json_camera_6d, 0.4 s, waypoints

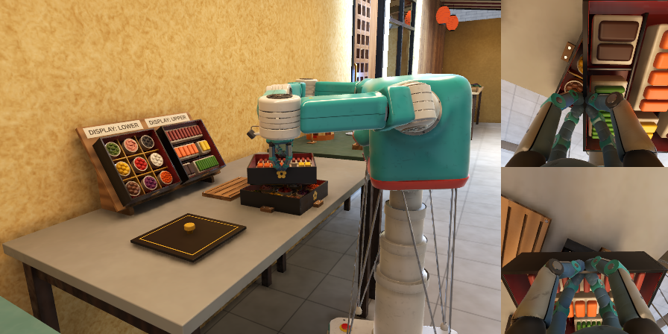R 120 -49 1340, 6 97 22, 62 14 -77, 4, tips 0 -8 122, 9 0 122, 0 9 122, -9 0 122. L 95 0 1137, 7 97 22, -63 -13 77, 4, tips 0 9 122, 8 0 122, 0 -8 122, -10 0 122. Base. Camera 1188, -4 -97 -24
{"right": {"position": [0.120, -0.049, 1.340], "rotation": [0.781, -0.185, 0.596, 0.621, 0.136, -0.772], "gripper": 0.004, "thumb": [0.000, -0.008, 0.122], "index": [0.009, 0.000, 0.122], "middle": [0.000, 0.009, 0.122], "ring": [-0.009, 0.000, 0.122]}, "left": {"position": [0.095, 0.000, 1.137], "rotation": [-0.777, 0.187, -0.602, -0.627, -0.130, 0.768], "gripper": 0.004, "thumb": [0.000, 0.009, 0.122], "index": [0.008, 0.000, 0.122], "middle": [0.000, -0.008, 0.122], "ring": [-0.010, 0.000, 0.122]}, "base": [0.000, 0.000, 0.000]}

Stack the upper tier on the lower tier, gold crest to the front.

{"right": {"position": [0.072, -0.043, 1.316], "rotation": [0.388, -0.246, 0.888, 0.918, 0.022, -0.395], "gripper": 0.000, "thumb": [0.000, 0.010, 0.108], "index": [-0.020, 0.000, 0.098], "middle": [0.000, -0.021, 0.099], "ring": [0.020, 0.000, 0.099]}, "left": {"position": [0.150, -0.001, 1.122], "rotation": [-0.383, 0.239, -0.892, -0.921, -0.020, 0.390], "gripper": 0.000, "thumb": [-0.001, -0.011, 0.108], "index": [-0.020, 0.001, 0.099], "middle": [-0.003, 0.021, 0.100], "ring": [0.021, 0.001, 0.097]}, "base": [0.000, 0.000, 0.000]}
